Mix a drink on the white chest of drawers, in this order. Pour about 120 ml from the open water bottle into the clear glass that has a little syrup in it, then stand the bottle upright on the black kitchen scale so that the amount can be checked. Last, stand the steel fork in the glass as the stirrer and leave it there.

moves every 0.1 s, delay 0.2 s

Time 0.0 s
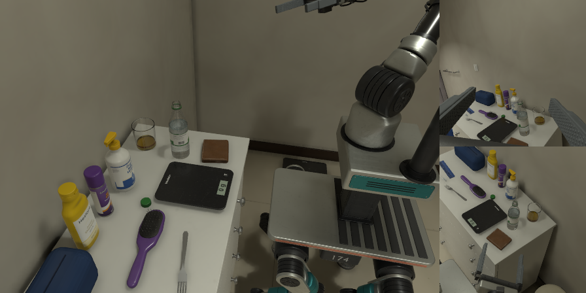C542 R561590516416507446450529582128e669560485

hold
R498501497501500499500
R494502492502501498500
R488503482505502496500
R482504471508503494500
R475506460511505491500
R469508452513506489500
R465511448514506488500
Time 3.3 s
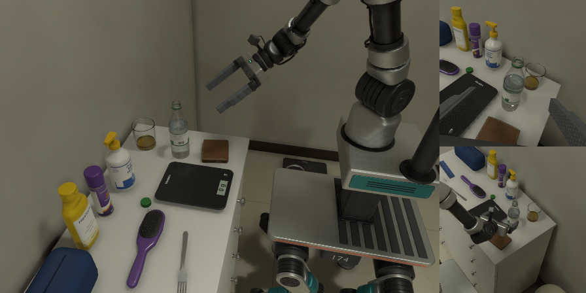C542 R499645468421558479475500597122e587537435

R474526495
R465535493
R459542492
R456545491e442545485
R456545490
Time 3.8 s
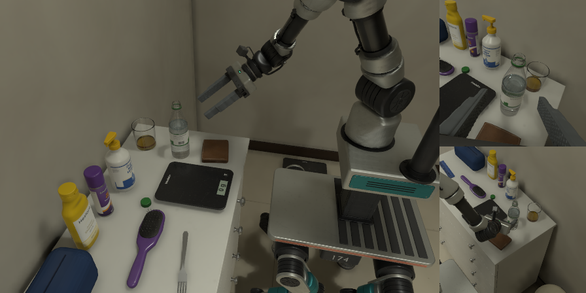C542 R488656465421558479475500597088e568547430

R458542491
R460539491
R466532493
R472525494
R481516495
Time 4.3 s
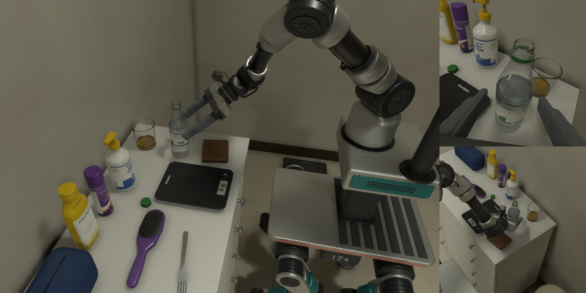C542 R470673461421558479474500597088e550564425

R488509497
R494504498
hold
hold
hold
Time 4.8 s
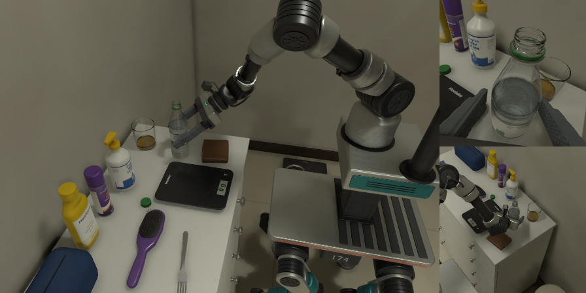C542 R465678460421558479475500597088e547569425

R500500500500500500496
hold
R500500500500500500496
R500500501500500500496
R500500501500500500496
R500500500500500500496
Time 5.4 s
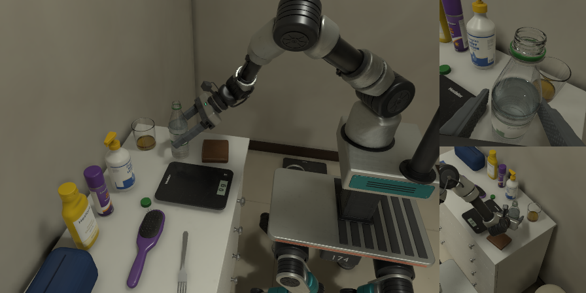C542 R465678460421558479475500597080e547569425

R500500500500500500496
R500500500500500500496
R500500500500500500496
R500500500500500500496
R500500500500500500496
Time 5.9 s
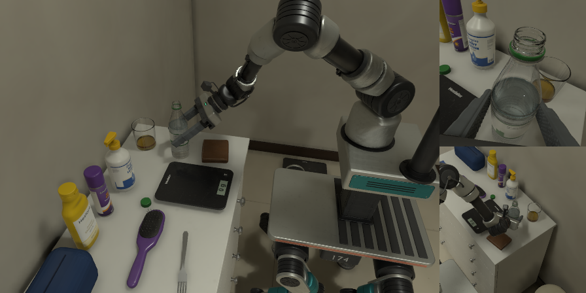C542 R465678460421558479475500597071e547569425

R500500500500500500496
R500500500500500500496
R500500500500500500496
hold
R500500500500500500496
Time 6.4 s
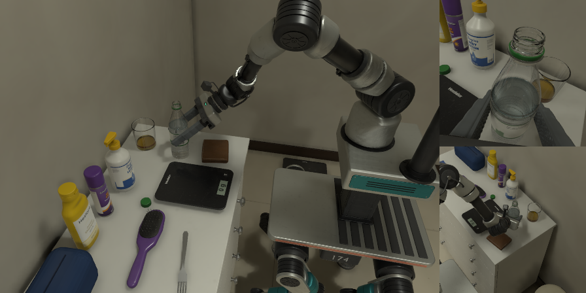C542 R465678460421558479475500597062e547569425

R500500500500500500505
hold
R500498500500500500505e500501497
R500494500
R499487499499500500500
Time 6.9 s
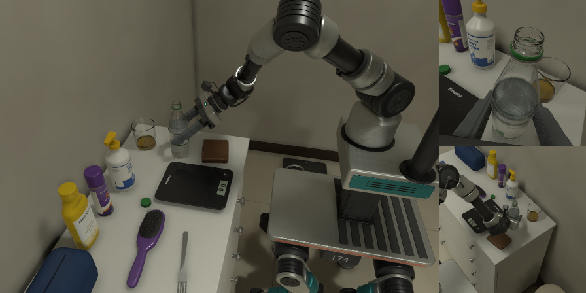C542 R465678460421558479475500597059e547569425

R498479498498500499505
R496476495495500498500
R493476493491501496500
R490480489486501494500
R487487486483502492500
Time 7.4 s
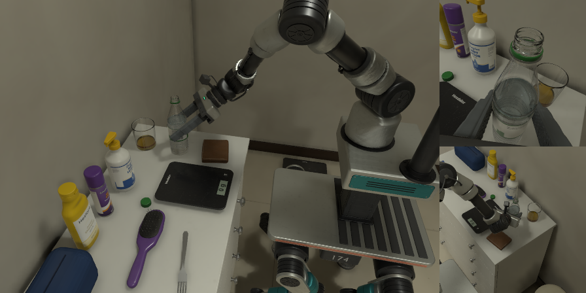C542 R464671459422559477475506597058e551564426

R486493483480502491500
R485497481479502491500e493507512
R486499481479502491500
R485499481479502490500
R485500481479502490500
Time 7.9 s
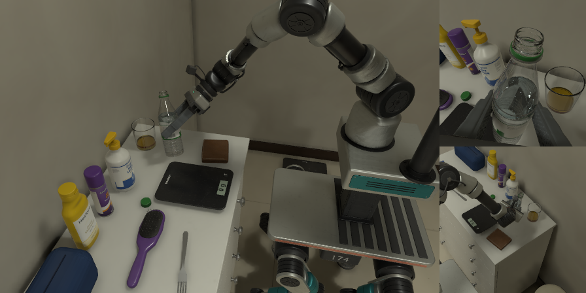C542 R458668452430560462480535592058e550564432

R485501482478502489500
R485503482478502490500
R485504483478502489500
R485506486479502489500
R487508488479502489500
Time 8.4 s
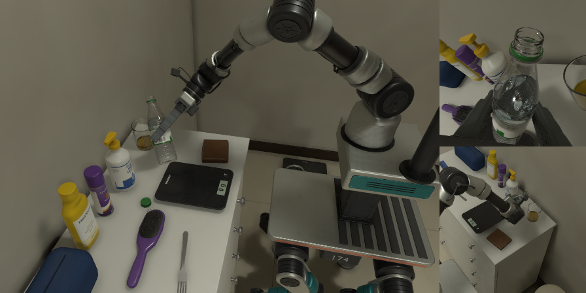C542 R452669444438556445490564576058e544570438

R489509492479502489500
R492510497479502489500e484530521
R494510501480502490500
R496510503482501491500
R498508504485501492500
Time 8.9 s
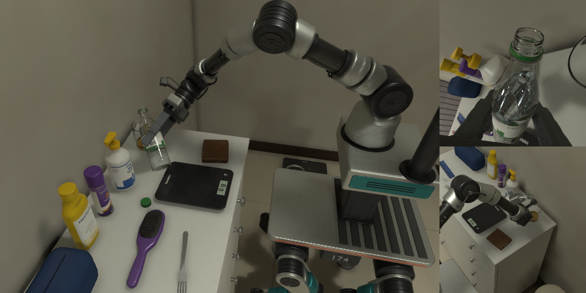C542 R447673441445547431505584554058e537582446

R499506504489500494500
R500503502493500496500
R500501501496500498500
hold
hold
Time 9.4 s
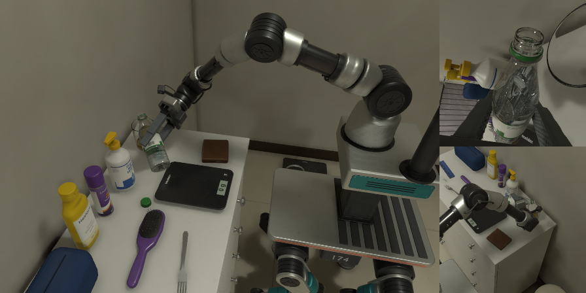C542 R446676442448541425512591541058e535589453

hold
hold
hold
hold
hold
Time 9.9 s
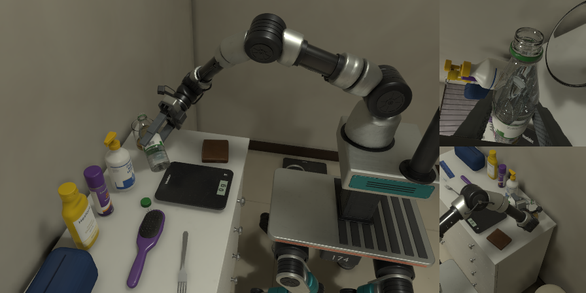C542 R446676442449541425513591540058e535590453

hold
hold
hold
hold
hold
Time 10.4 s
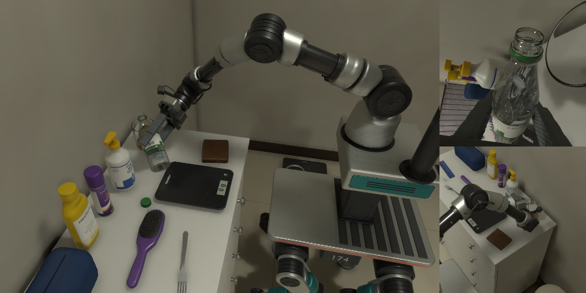C542 R446676442449541425513591540058e535589453

hold
hold
hold
hold
hold
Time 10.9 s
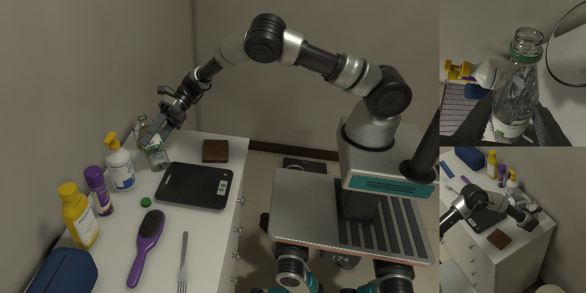C542 R446676442449541425513591540058e535589453

hold
hold
hold
hold
hold
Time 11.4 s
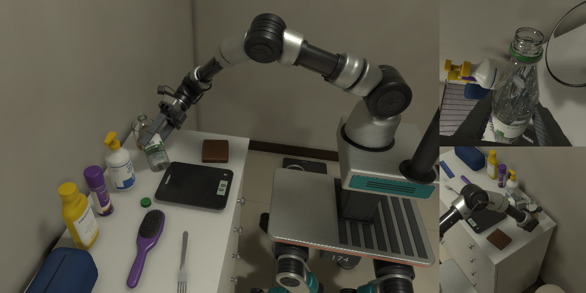C542 R446676442449541425513591540058e535589453

hold
hold
hold
hold
hold
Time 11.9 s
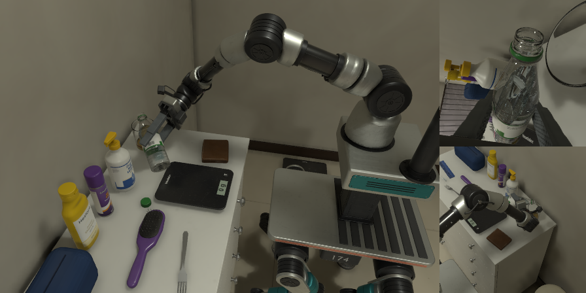C542 R446676442449541425513591540058e535589453

hold
hold
hold
hold
hold
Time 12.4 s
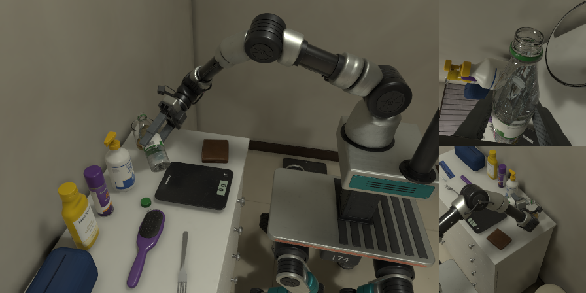C542 R446676442449541425513591540058e535589453

hold
hold
hold
hold
hold
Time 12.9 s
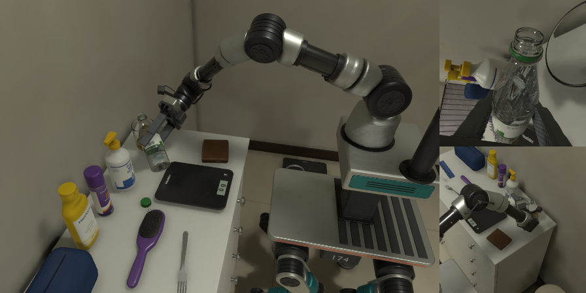C542 R446676442449541425513591540058e535589453

hold
hold
hold
hold
hold
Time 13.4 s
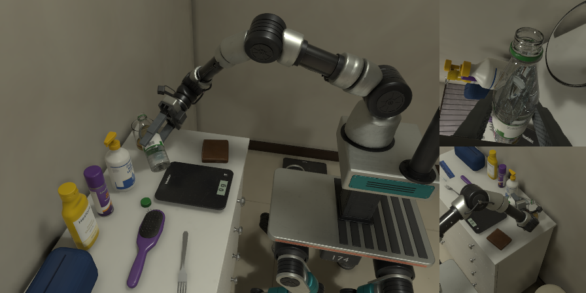C542 R446676442449541425513591540058e535589453

hold
R500500500498500499500
R501502499496500498500
R501504499493500497500
R501504498490500496500
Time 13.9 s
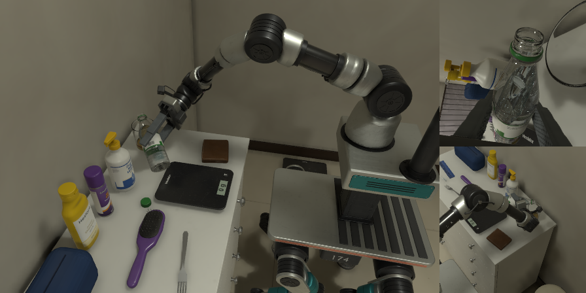C542 R446676442449540424514591539058e534590453

R501498498488501495500
R501492498488500495500
R501487498489500496500
R501488500491500496500
R501492500
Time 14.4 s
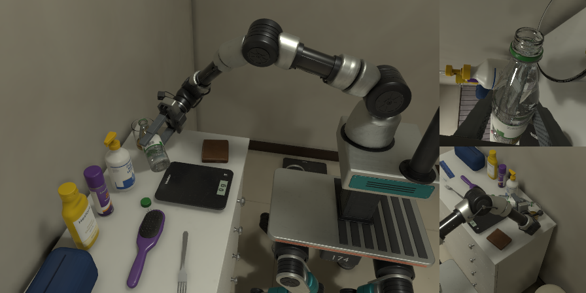C542 R447675441451531419520595525058e534595458

R500495500496500498500
R500497500
R500498500
R501497500499500500500
R501497500499500500500
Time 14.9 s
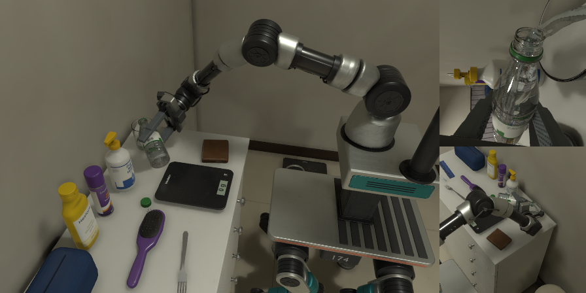C542 R447673441452528417523595519058e534595459

hold
R500498500498500499500
R500498500
R500498500
R500498500499500500500
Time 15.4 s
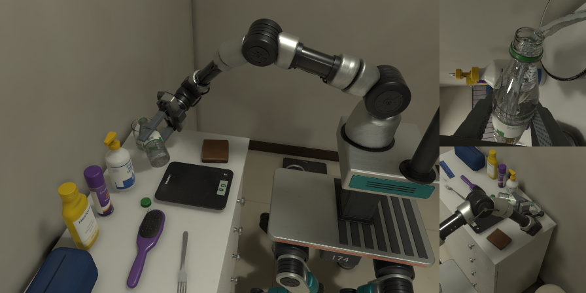C542 R447673441452527416523596518058e534595460

R500498500499500500500
R500498500
R500498500499500499500
hold
R500497500498500499500
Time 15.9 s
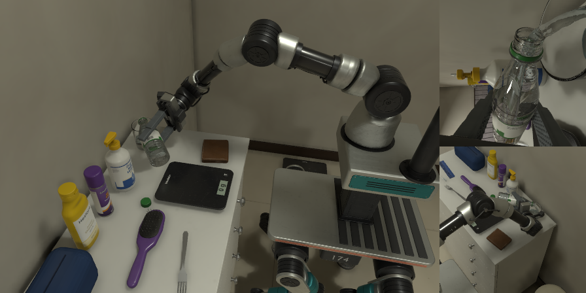C542 R447672441452526416524596516058e534596460

hold
R500498500
R500498500499500500500
R500498500
R500498500499500500500
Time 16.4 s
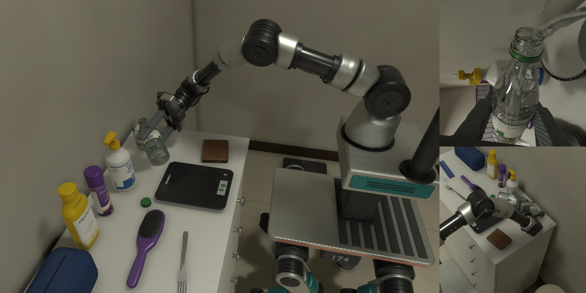C542 R447671440453525416525596515058e534596461

R500498500499500499500
R500498500498500499500
R500499500499500500500
R500502500502500501500e499500495
R500507500506500503500
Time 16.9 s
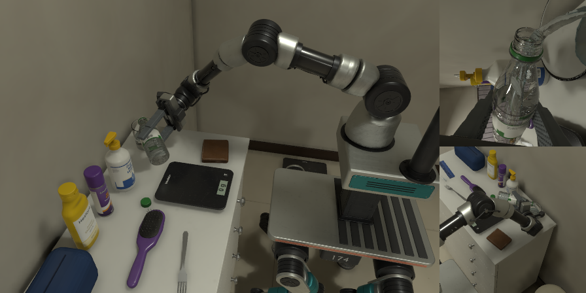C542 R447671440453524415525596513058e534596461

R500513501511500505500
R500517502515500507500
R500514503517500507500
R499507503516500507500
R499500503513500505500
